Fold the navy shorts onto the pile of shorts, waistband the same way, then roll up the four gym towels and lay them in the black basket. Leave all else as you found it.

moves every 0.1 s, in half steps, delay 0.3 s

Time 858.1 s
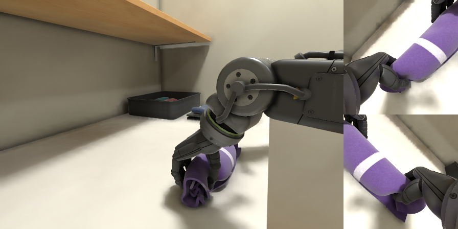C513 R532549363502599490406506533020t514523604i518556605m504554605r489550603l477551592e624500385 L512549326510599503579494439021t514479604i518445605m503446605r489447602l477448592e581503259

R496414507509502523500i500498500e508498517 L491414506515498520500t499495499
R492416512509502523500t499502499e505496518 L490416510515498520500
R490420522509504523500l500499500e504496519 L490420518515496520500t499496499
R493428539507504522500 L495426533514496519500
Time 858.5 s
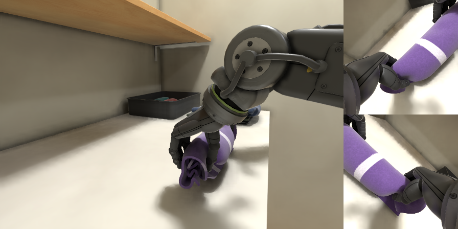C513 R530538364493599493406496534021t514521605i518556605m504554605r489550602l477551592e626500386 L510538326502600509580504440023t514481605i518445606m503446605r489447603l477450592e582502257

R498436552505502518500 L501434549512496515500
R504446565504502515500t499503500 L508444563508498513500
R508454573504502512500 L512454571508498510500
R512462578503502509500 L516460576506498509500
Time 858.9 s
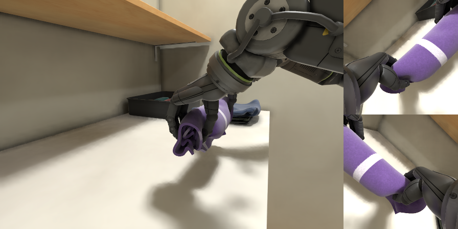C513 R528525368481598497408483535021t513521604i518556606m504554605r489549602l477550592e627500390 L509526330492598517580517442023t514481605i518445605m503446605r489447603l477450592e582503257

R514468582504502508500 L519466578506498509500e485500543
R517472582504502508500 L521470580506498509500e470494530
R519476583504502508500 L524476579e465492527
R519480583503502507500 L524478579505498506500e464490529
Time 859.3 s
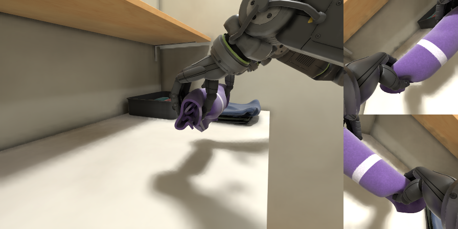C513 R529518380474597500410476536021t513521605i518556606m504554605r489549602l477550592e631498396 L510518342486597521579523444023t514481605i518445605m503446605r489447603l477450592e582504265

R520482584503502507500 L525482580505498506500e461488532
R519484586503502507500 L525484580505498506500e455484530
R522486585503500507500 L525486580505500506500e451480532
R520488584503500507500 L525488580504500505500e450478534
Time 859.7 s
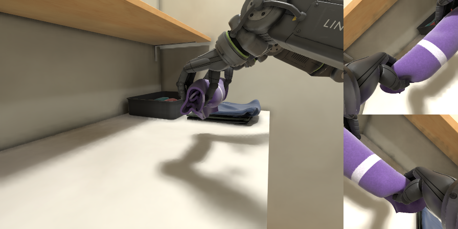C513 R532514393471596502411472536021t513521605i518556606m504554605r489549602l477550592e636495404 L513514355482596523579528445023t514481605i518445605m503446605r489447603l477450592e578503270

R520490584503500507500 L527490581504500505500e450476538
R520492584503502507500 L528492580504498505500e459476547
R522492585503502507500 L526494578505498503500e476482556
R522492585503502507500 L526494578505498503500e495488564
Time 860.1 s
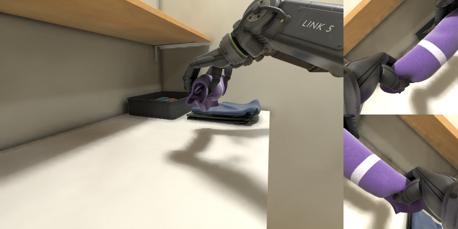C513 R535512407467594503412469536021t513521605i518556606m504554605r489549602l477550592e642491412 L517512368479595525578532447023t514481605i518445605m503446605r489447603l477450592e571501276

R523494583 L526494578505500503500
R520496577501502506500 L527496574504500505500
R519496568 L524496567
R515498553502500504500 L520498552502500504500
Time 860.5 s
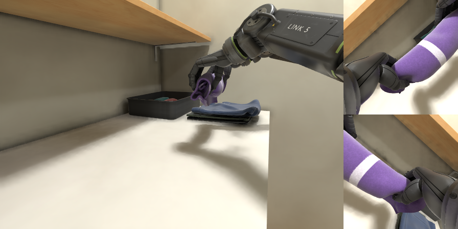C513 R538511421464593504413465536021t513521605i518555606m504554605r489549602l477550592e648487418 L521511381476594526578534448023t514481605i518445605m503446605r489447603l477451592e567498284

R512498539 L514498536
R509496523 L508500520
hold
R503498502
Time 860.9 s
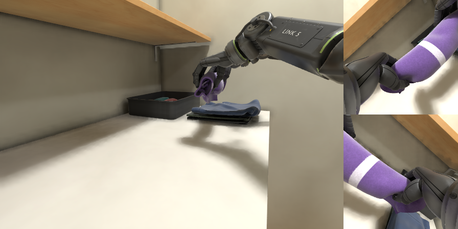C513 R541511432462592505414463536021t513521605i518555606m504554605r489549602l477550592e652483423 L525511392474593528577537449023t514481605i518445605m503446605r489447603l477451592e569496294

L502498497
hold
hold
R499498497e495512489
Re493538464
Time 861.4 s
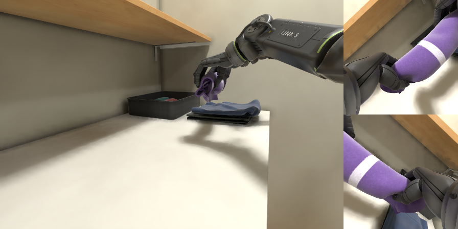C513 R541511434462592505414463536021t513521605i518555606m504554605r489549602l477550592e654481424 L526511394474592528577537449023t514481605i518445605m503446605r489447603l477451592e570496297

Re488562436
Re481576414
Re471578400
Re460574391
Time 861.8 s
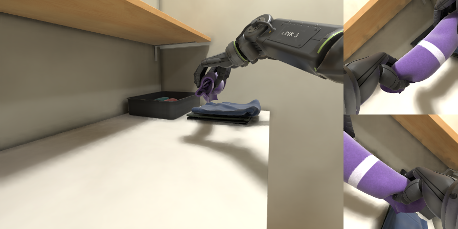C513 R541511434462592505414463536021t513521605i518555606m504554605r489549602l477550592e653483422 L526511394474592528577537449023t514481605i518445605m503446605r489447603l477451592e570496297

Re449566383
Re439556379
Re437540390
hold
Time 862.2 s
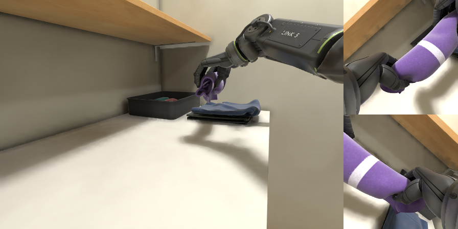C513 R541511434462592505414463535021t513521605i518555606m504554605r489549602l477550592e649495408 L526511394474592528577537449023t514481605i518445605m503446605r489447603l477451592e570496297

hold
R503498499
hold
hold
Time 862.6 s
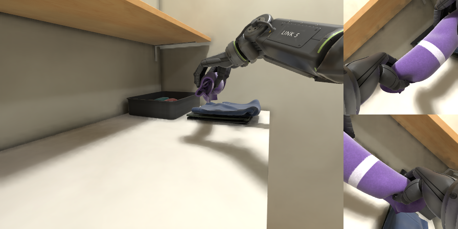C513 R541511434462592505414463536021t513521605i518555606m504554605r489549602l477550592e641502391 L526511394474592528577537449023t514481605i518445605m503446605r489447603l477451592e570496297

hold
R499486497503502509500e508500503 L499486497507498507500
R498476499506504516500e519500508 L497476498512498515500
R498476499506502516500e520500509 L499476497512498515500
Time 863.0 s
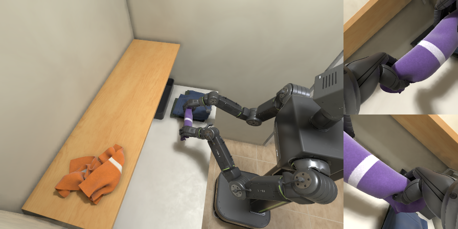C554 R520745432462592496408463515021t513521605i518555606m504554605r489549602l477550592e626736412 L514745390468592521587537468023t514481605i518445605m503446605r489447603l477451592e579730305

R501484499e511500512 L500484497
hold
R501496499500500503500
hold
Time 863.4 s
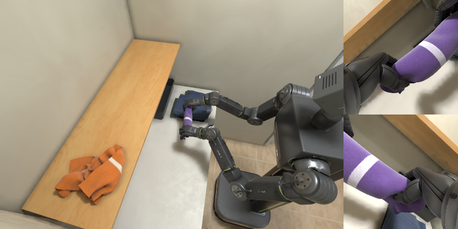C554 R519742432455589498412456516021t513521605i518555606m504554605r489549602l477550592e628736413 L513742390462589524585544470023t514481605i518445605m503446605r489447603l477451592e580730304

hold
hold
hold
B504500500
B514500499
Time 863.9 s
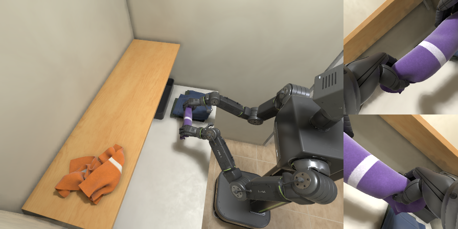C554 R519742432454589497412455516021t513521605i518555606m504554605r489549602l477550592e629736414 L513742390461589524584545470023t513481605i518445605m503446605r489447603l477451592e580730304

B527501497
B538501496
B546501496
B548501496
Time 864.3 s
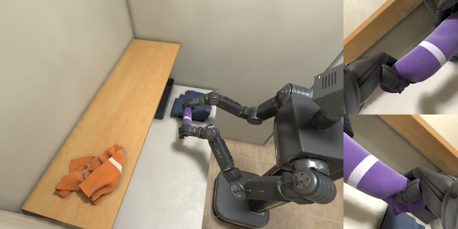C554 R517741433453588498412454516021t513521605i518555606m504554605r489549602l477550592e626736414 L511741391460588524584546470023t514481605i518445605m503446605r489447603l477451592e578730305

B545501496
B537500496
B526500498
B513500499
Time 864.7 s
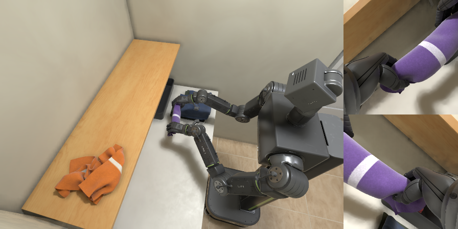C554 R498742439454589498412455517021t513521605i518555606m504554605r489549602l477550592e610736418 L491742397461589525584545469023t514481605i518445605m503446605r489447603l477451592e560730310

B507496498
B510487496
B519476493
B528467490
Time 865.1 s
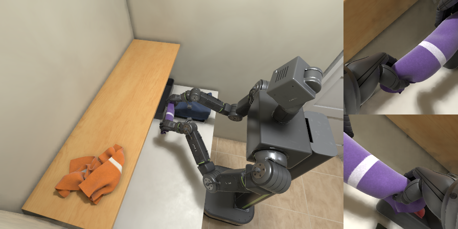C554 R490742442454589498412455517021t513521605i518555606m504554605r489549602l477550592e600736421 L483742400461589525584545469023t514481605i518445605m503446605r489447603l477451592e549731313

B536460487
B540454485
B542451484
B542450485
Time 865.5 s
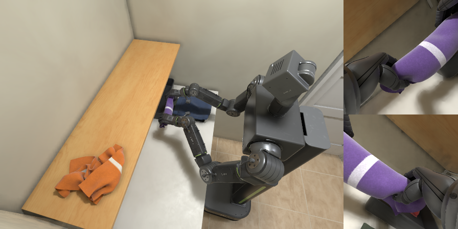C554 R488741457454589500413455519021t513521605i518555606m504554605r489549602l477550592e596736432 L480741415462589526583546467023t514481605i518445605m503446605r489447603l477451592e544730324

B541452485
B538456486
B532463488
B525471491
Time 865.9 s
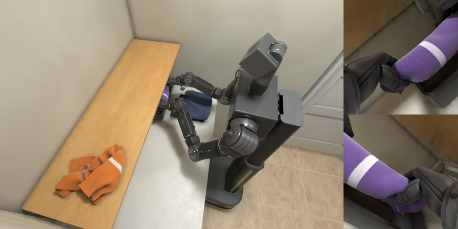C554 R481742487454589501414455523021t513521605i518555606m504554605r489549602l477550592e589736456 L471742446463589527581545463023t514481605i518445605m503446605r489447603l477451592e532730351

B517481494
B508491497
hold
hold
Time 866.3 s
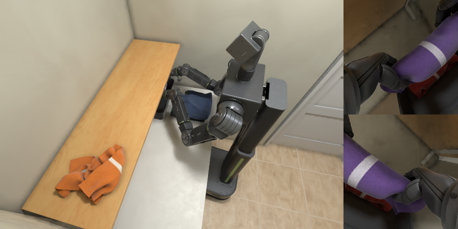C554 R477742509454589503415455526021t513521605i518555606m504554605r489549602l477550592e585736475 L466742468464589528580545461023t514481605i518445605m503446605r489447603l477451592e524730372

hold
hold
hold
hold
